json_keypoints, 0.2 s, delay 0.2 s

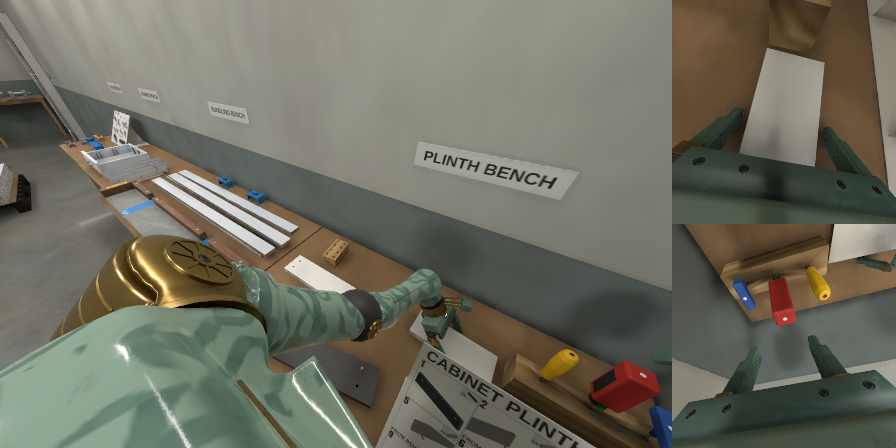R 599 -160 311, 52 13 -85, -25 97 0, 66. L 546 111 16, 12 -60 -79, -98 -20 0, 110. Base. Head 52 37. Camera 83 69 693, 49 63 -60, 79 -61 0
{"right": {"points": [536.4, -175.2, 412.8, 609.1, -201.1, 311.4, 588.0, -118.0, 311.2]}, "left": {"points": [531.5, 183.5, 110.3, 482.5, 98.4, 15.6, 609.8, 124.1, 15.6]}, "base": [0.0, 0.0, 0.000], "head": [0.915, 0.645]}

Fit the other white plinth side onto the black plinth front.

{"right": {"points": [537.2, -175.2, 412.3, 609.8, -201.2, 310.8, 588.7, -118.0, 310.7]}, "left": {"points": [532.0, 183.3, 109.0, 502.4, 102.4, 14.2, 590.6, 120.2, 14.1]}, "base": [0.3, 0.0, 0.000], "head": [0.914, 0.645]}
